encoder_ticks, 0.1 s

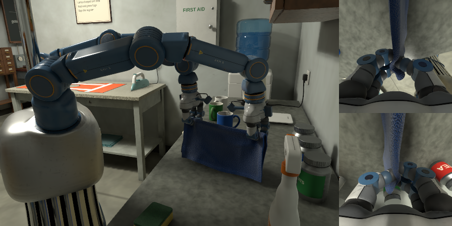R joints 31 58 10 43 -25 63 -47, 603 -488 159, 15 -1 -99, 88 45 13, 0, tips 0 -9 111, 15 11 114, -16 10 114. L joints -43 81 1 43 -21 67 79, 495 -266 159, 11 -1 -99, -89 -44 -9, 0, tips 0 10 111, 15 -9 113, -16 -9 113. Torso joints 218. Camera 32 -1058 470, 40 87 -29, 90 -43 -3
2403,2705,2159,2538,1762,2769,1510,0,0,-9,111,15,11,114,-16,10,114,1555,2974,2057,2533,1809,2806,2945,0,0,10,111,15,-9,113,-16,-9,113,218

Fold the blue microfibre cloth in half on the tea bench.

2396,2705,2164,2505,1765,2791,1498,0,0,2,101,15,-1,106,-15,0,106,1547,2974,2055,2499,1811,2837,2945,0,0,-2,101,15,2,105,-15,1,107,218
